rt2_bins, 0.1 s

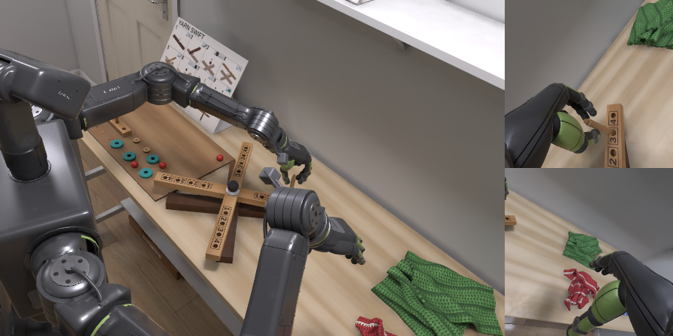R 459 -316 366, 0 0 -100, 100 0 0, 96, tips 15 -12 123, 21 106 124, 4 106 125, -13 107 122, -28 104 102. L 648 41 181, 3 -1 -100, -99 16 -3, 21, tips 15 -29 124, 24 -65 126, 6 -64 126, -10 -40 62, -22 -39 55. Base. Camera 74 -659 1023, 39 63 -67, 89 -45 9

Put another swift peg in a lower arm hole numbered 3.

0 128 128 128 128 128 128 0 128 128 128 128 128 128 128 128 128 128 128 128 128 128 128 127 130 139 128 128 128 185 128 128 128 128 128 128 128 128 128 128 128 128 128 128 128 128 128 128
